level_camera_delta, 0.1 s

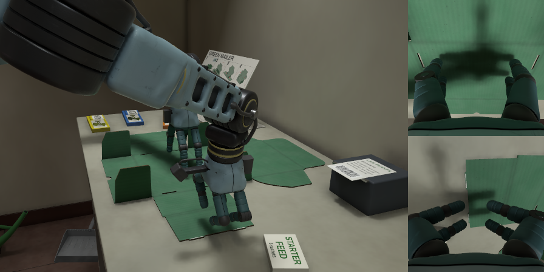R 27 364 589, -7 98 16, -35 -17 92, 30, tips 19 -23 109, 19 23 109, -19 23 109, -19 -24 109. L -49 358 871, 0 100 0, 36 0 -93, 112, tips 19 66 131, 19 -66 131, -19 -66 132, -19 66 131. Base. Camera 391, 0 33 94, 100 -1 0

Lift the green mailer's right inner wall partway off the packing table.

R500505501500500500499t500499501i500500500m500500500r500500501 L500508500t500500500i500500500m500500500r500501500 B500500500
